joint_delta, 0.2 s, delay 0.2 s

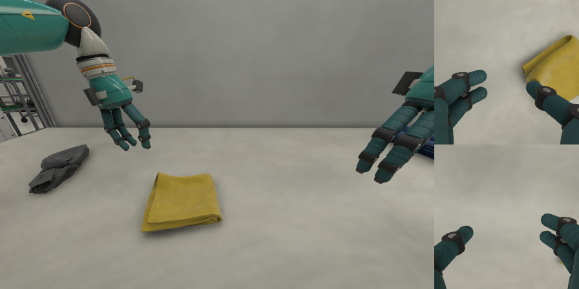R joints 45 66 -24 114 85 -97 -69, 410 -269 926, 0 21 -98, -45 87 19, 81, tips 0 -49 146, 12 48 146, -12 48 146. L joints 67 50 -43 84 -100 91 -75, 538 194 907, 3 -22 -97, -44 -88 19, 46, tips 0 32 145, 12 -32 147, -12 -31 147. Torso joints 474. Base. Head 0 25. Camera 200 0 1059, 91 0 -42, 0 -100 0

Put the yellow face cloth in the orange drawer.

R498493495512496492657479t500511500i500488500m500488500 L565470443450439520411503t500501500i500500500m500499500 B500500500
